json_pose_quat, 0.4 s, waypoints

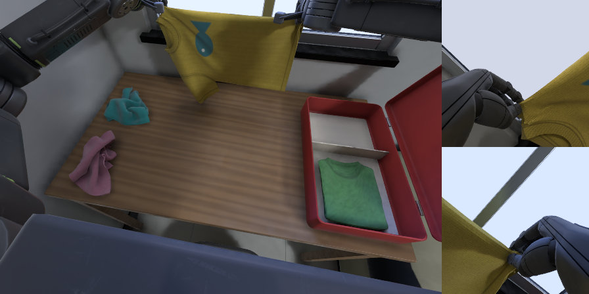R 710 -93 345, 50 0 -87, 87 0 50, 0, tips 13 41 102, 18 49 106, 4 47 105, -11 41 102, -24 42 92. L 709 288 347, 51 0 -86, -86 0 -51, 0, tips 14 -46 99, 21 -50 106, 4 -46 104, -10 -42 102, -23 -44 92. Base. Head 10 58. Camera 123 13 611, 52 9 -85, 17 -98 0
{"right": {"position": [0.710, -0.093, 0.345], "rotation": [0.182, 0.683, 0.684, 0.183], "gripper": 0.000, "thumb": [0.013, 0.041, 0.102], "index": [0.018, 0.049, 0.106], "middle": [0.004, 0.047, 0.105], "ring": [-0.011, 0.041, 0.102], "little": [-0.024, 0.042, 0.092]}, "left": {"position": [0.709, 0.288, 0.347], "rotation": [0.185, -0.683, 0.682, -0.186], "gripper": 0.000, "thumb": [0.014, -0.046, 0.099], "index": [0.021, -0.050, 0.106], "middle": [0.004, -0.046, 0.104], "ring": [-0.010, -0.042, 0.102], "little": [-0.023, -0.044, 0.092]}, "base": [0.000, 0.000, 0.000], "head": [0.174, 1.013]}

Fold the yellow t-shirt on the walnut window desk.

{"right": {"position": [0.659, -0.093, 0.311], "rotation": [0.180, 0.682, 0.685, 0.182], "thumb": [0.018, 0.070, 0.082], "index": [0.016, 0.024, 0.094], "middle": [0.004, 0.035, 0.099], "little": [-0.023, 0.042, 0.092]}, "left": {"position": [0.659, 0.288, 0.313], "rotation": [0.183, -0.683, 0.683, -0.185], "thumb": [0.018, -0.067, 0.084], "index": [0.016, -0.028, 0.095], "middle": [0.004, -0.038, 0.100], "ring": [-0.010, -0.043, 0.102], "little": [-0.023, -0.045, 0.092]}, "head": [0.172, 1.012]}
